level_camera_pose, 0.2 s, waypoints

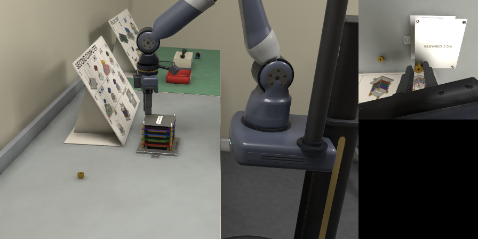R -81 495 1275, 0 100 0, 22 0 -98, 23. Base. Camera 605, 2 38 92, 100 -4 0
R480624569500600500522500402023 B500500500

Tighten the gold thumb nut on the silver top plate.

R480624569500600500567500426023
